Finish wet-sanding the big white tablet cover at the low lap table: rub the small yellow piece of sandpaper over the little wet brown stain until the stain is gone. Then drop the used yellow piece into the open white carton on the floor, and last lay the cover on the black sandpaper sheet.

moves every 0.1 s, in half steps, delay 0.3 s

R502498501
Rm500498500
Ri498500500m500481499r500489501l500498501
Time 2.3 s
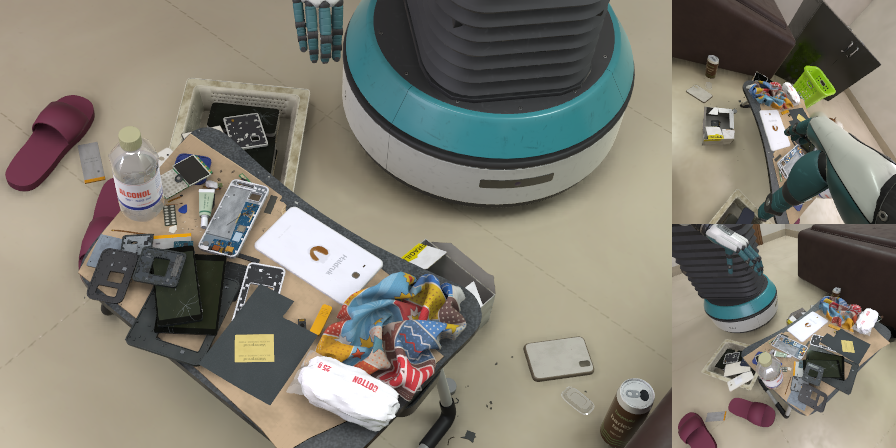C553 R503801563500600500514500401096t515488623i521606624m504606625r487607622l472604602e477711651

Ri496500500m500456485r500458494l502476507
Ri495500500m502445462r502437467l506446496
Rm502459456r503449447l507439468
Ri498500500m502482469r502477457l505461455
Rl501489465
Rm500499494r500500496l500500486
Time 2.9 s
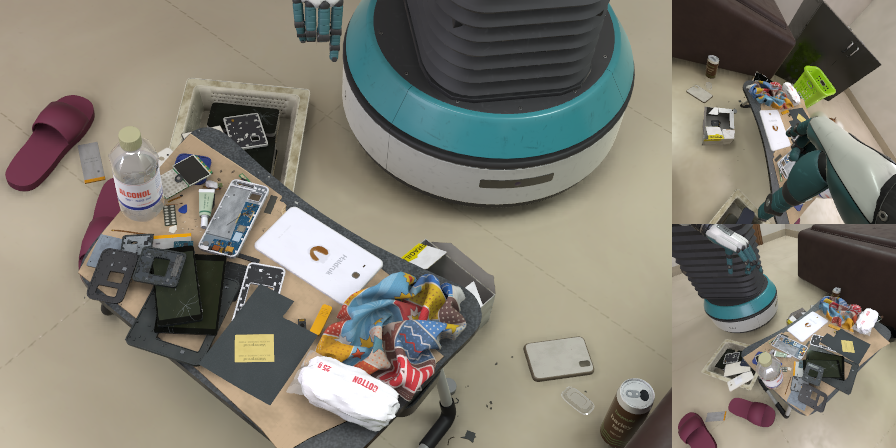C553 R503801563500600500514500401073t515488623i516605624m505548591r489543590l477550597e477711651

Rt500501500i500499500m500500495r500501495l500501493
R492502471500500504500t500512501i500489501
R482508430498502508500t500514501i500488501
R476514402499504511500t500513499i500485495
R476514395499504511500t500511493i500486488
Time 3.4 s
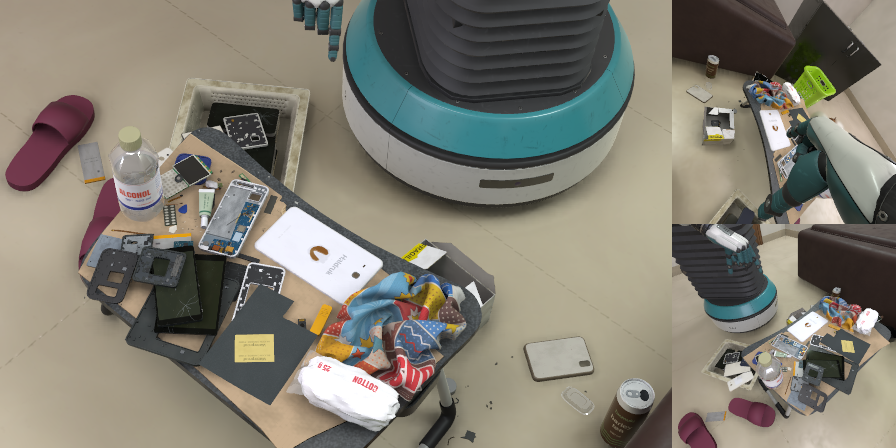C553 R502802561499600500514500401066t515491624i516601625m506543574r490540567l478539560e477713651

R476514395498502512500t500513485i500487483
R477514398498502512500t501511485i501490488
R477514398498504512500t501511489i501490494
R475512397498504512500i500496498
R474512399498502512500t501514495i502489496m500500498r500500498l501501498
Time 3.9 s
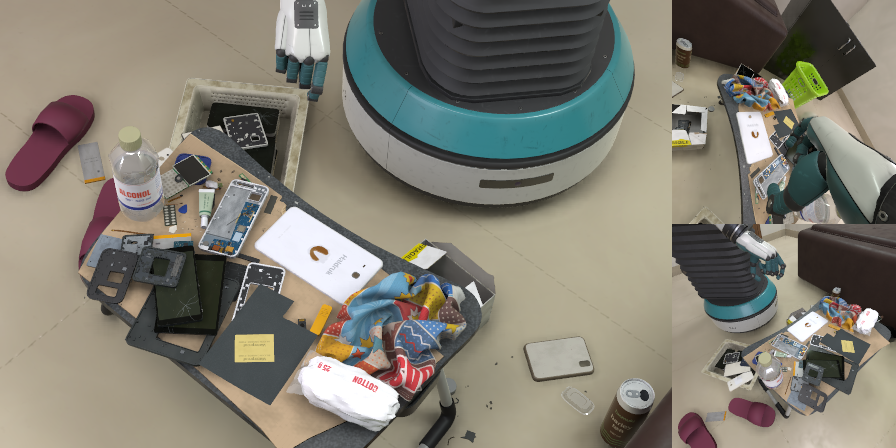C553 R494807533489599499511500401031t516514611i516577609m506543574r490540566l478539559e490735635

R475514397498502512500t500504499i501496499m501500500r500500499l501500500
R476514399498504512500t501509497i502490497m500500498r500500498l500501499
R474512399497504514500t500496501i500500501m500500501r500500501l500500501
R473512400495504513500t500497501i499504502l500500501
R474512403496504512500m500500502
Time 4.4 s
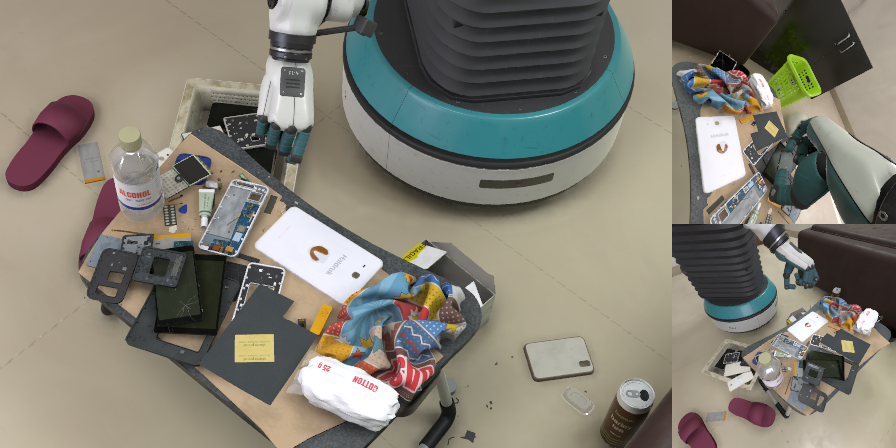C553 R487811505479598499508501400013t517526605i518566605m507543573r490540565l479539558e504747607

R478510416496502512500
R485506438497502510500
R486504452498502508500
R486504457499502506500
R487504460497502505500
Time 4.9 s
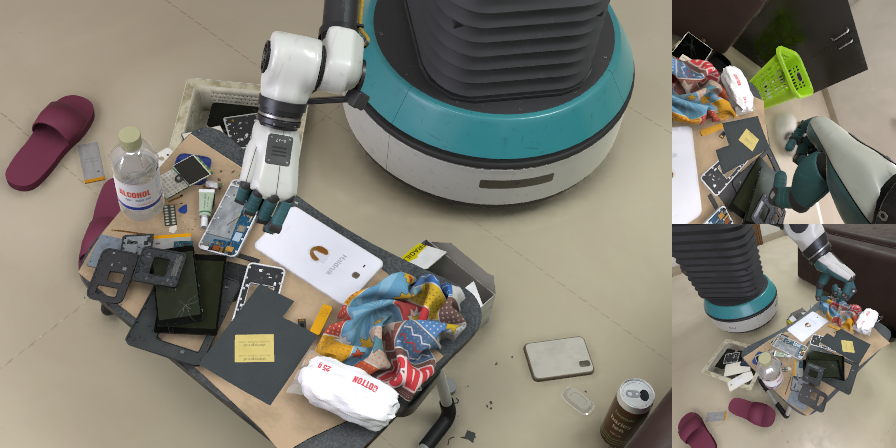C553 R480815481470595498505500400018t517523606i517570607m506543574r490540566l479539559e515744578

R493500474
hold
R501494503499500502500
hold
hold
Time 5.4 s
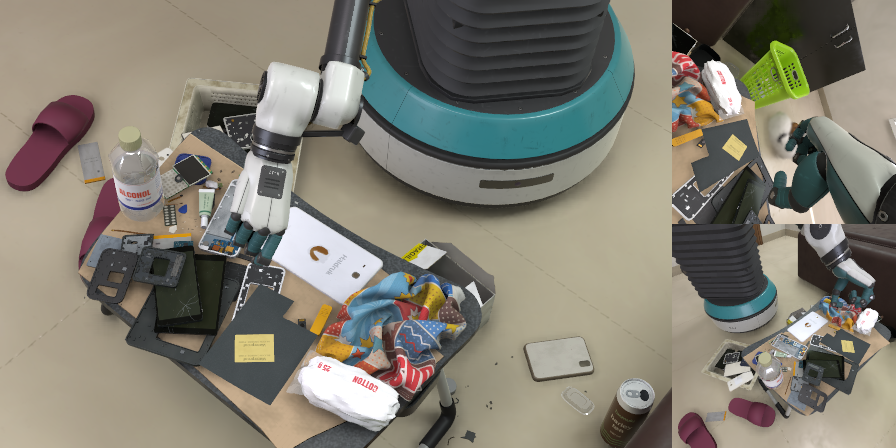C553 R477817472467594498504499400018t517523606i517570607m506543574r490540566l479539559e520735563

hold
hold
R503498504
R502510505502500501500e499512497
R502524505e495540504
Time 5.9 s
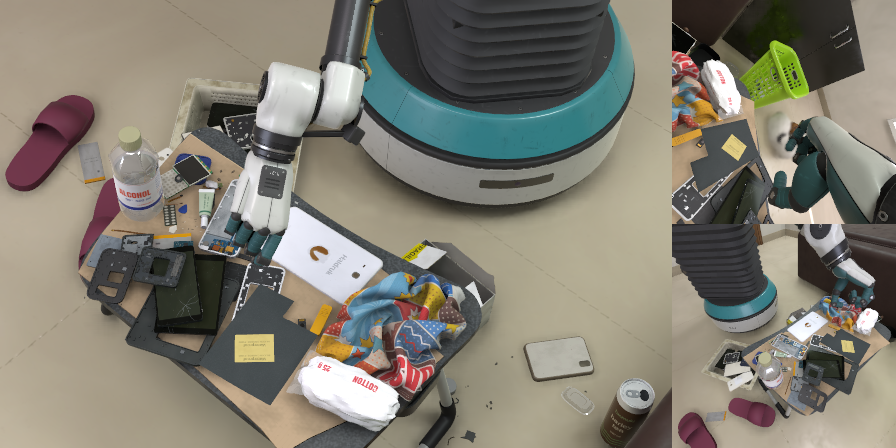C553 R477817472466594497504499400018t517523606i517570607m506543574r490540566l479539559e520735563

R501542507e492564512
R500548504500500500500e494566508
R500554504e495562502
R499544502500500500500e493564505
R502534501e489568512
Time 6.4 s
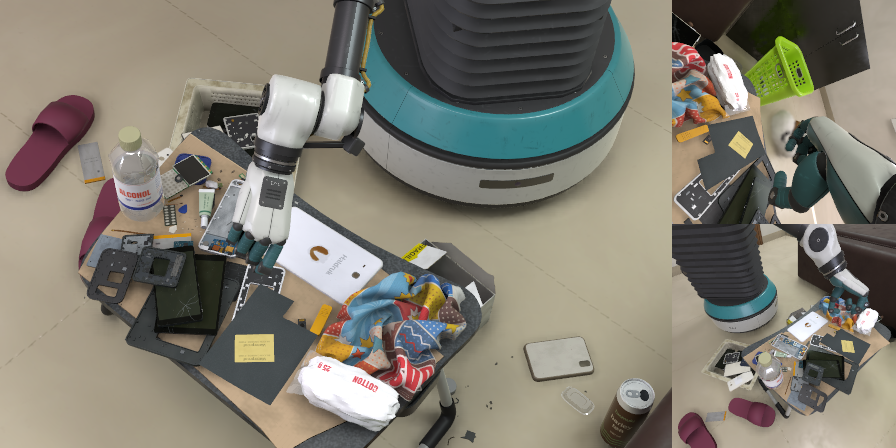C553 R477827474466594499504501400018t517523606i517570607m506543574r490540566l479539559e519747565

R501534503e488566514
R500536504e490564511
R499534502e489560508
R500532500e490560506
R502534501e490562506
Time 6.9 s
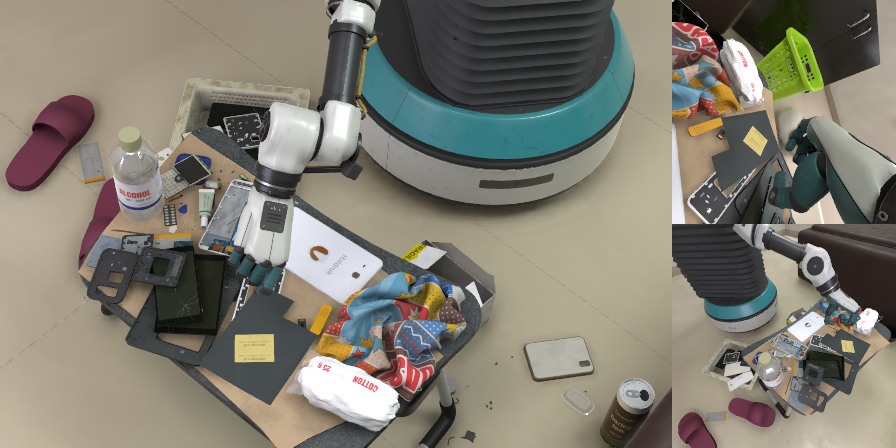C553 R477840474466594499504501400018t517523606i517570607m506543574r490540566l479539559e516765569

R503532499e489562508
R501530498e488560505
R501524498e486558506
R502512496497500501500e482554509
R500498496e488530505
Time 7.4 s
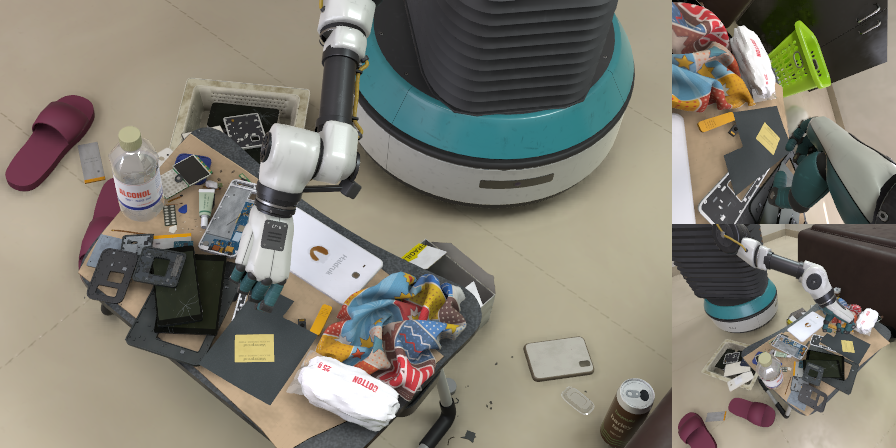C553 R477850474466594499505501400018t517523606i517570607m506543574r490540566l479539559e513782572

R501490498498500499500
R501488498
hold
hold
R499516484499496502500
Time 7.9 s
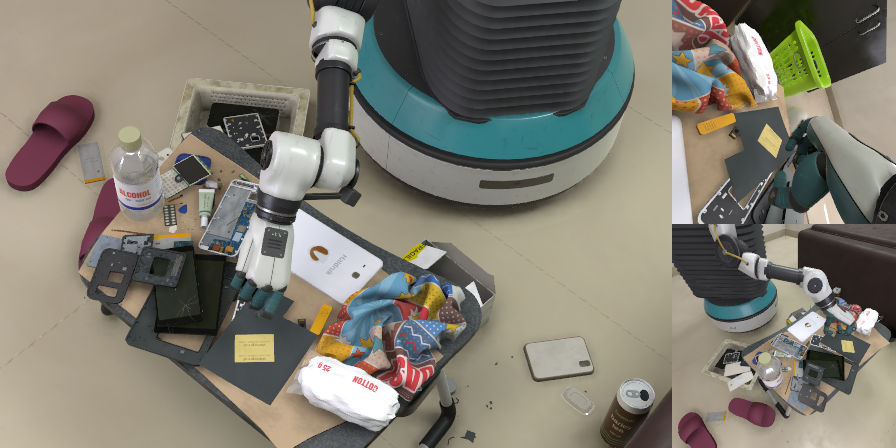C553 R477850472466594498505499400018t517523606i517570607m506543574r490540566l479539559e510789574

R497532467499492502500
R496536460499492502500
R496532464499492502500
R499530472499494502500
R500528482499496502500
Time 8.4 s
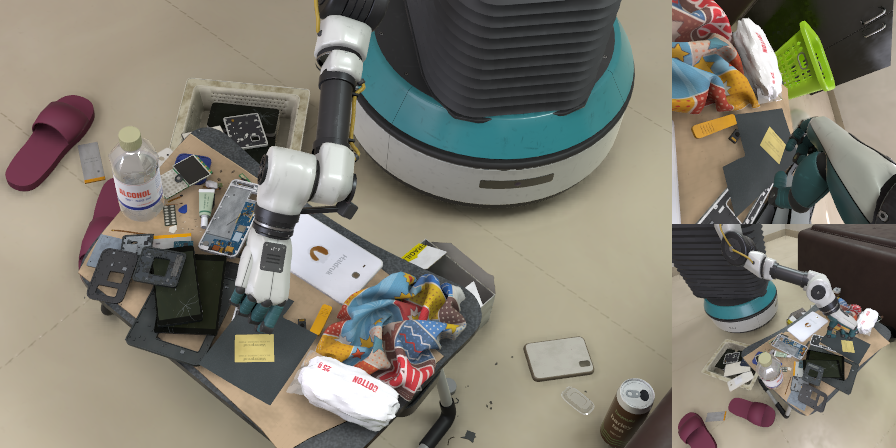C553 R477857466465594496509499400018t517523606i517570607m506543574r490540566l479539559e514787564

R500524491
R502518501
R503512508
R501510512
R501510512
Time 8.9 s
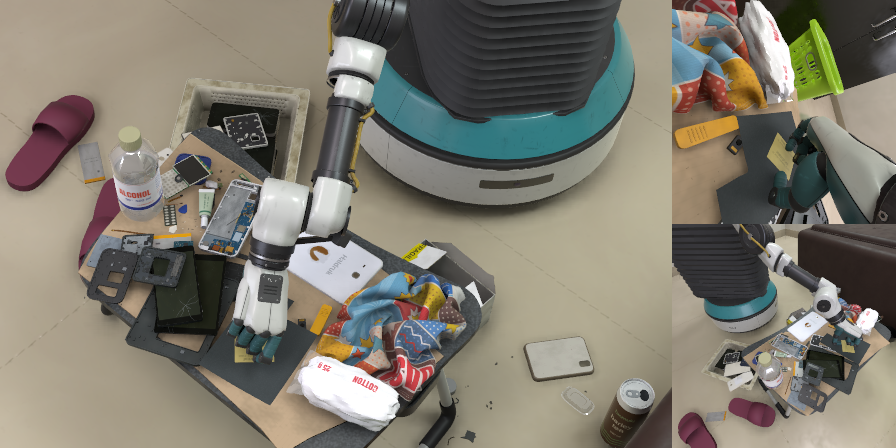C553 R476865461465593494512499401018t516524606i517570607m506543574r490540566l479539559e519780550

Rt502498502
R502508513t502498503
hold
hold
R501510512t503502503i500495500
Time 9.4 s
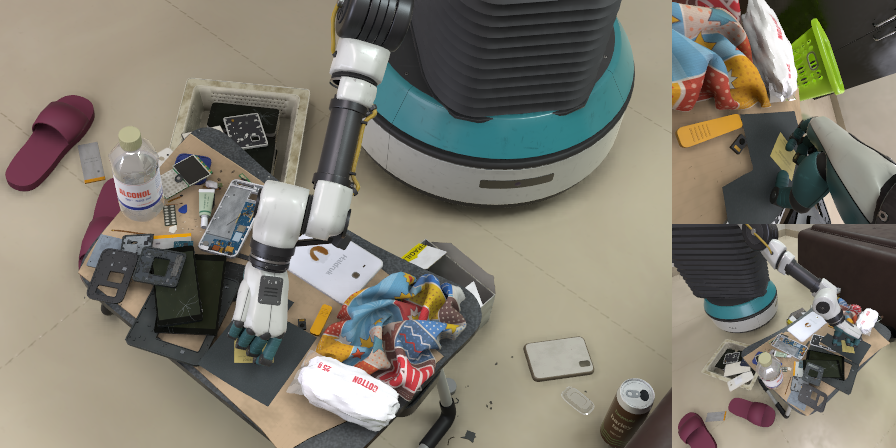C553 R476865461465593494512499401017t515525604i517570607m506543574r490540566l479539559e520779548

hold
R502510513500500500500
Rt502502502i500495500
hold
Rt503502503i501495500
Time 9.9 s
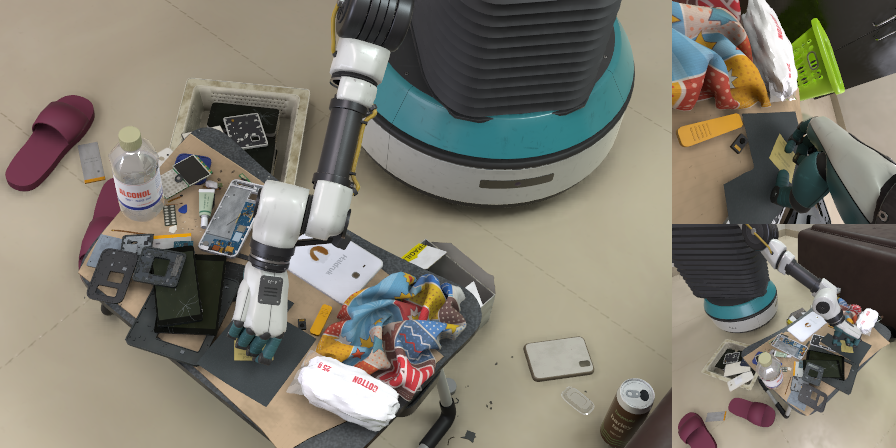C553 R476865461464593495512499401013t515526604i517566607m506543574r490540566l479539559e520778548

Rt502497503i501495500
Ri501495500
Ri500495500
Ri500495500
Ri500495500
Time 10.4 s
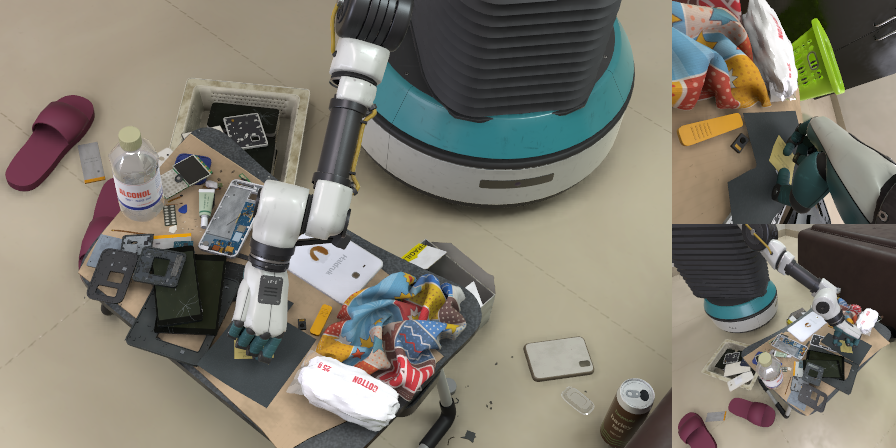C553 R476865461464593494512499401010t515527604i518560608m506543574r490540566l479539559e520778548

R502512514t502500502i500498499
Rt503505500i501494496m500500498r500500498l500500499
Rt503509499i502491494m500500497r500500497l501500497
Rt503509499i502490494m500500497
Rt503506501i501492498m500500497r500500497l501501497
